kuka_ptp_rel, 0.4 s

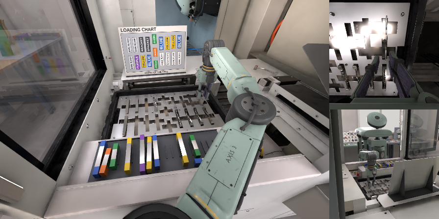R joints 54 102 -87 52 -82 100 -1, 812 -305 119, -1 0 -100, 0 -100 0, 24. Torso joints 616. Base. Head -8 41. Camera 240 -11 542, 75 -10 -66, -14 -99 0

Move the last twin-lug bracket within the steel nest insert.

PTP_REL {A1 -0.14, A2 -0.22, A3 -0.14, A4 -0.33, A5 -0.16, A6 -0.19, A7 -0.23}
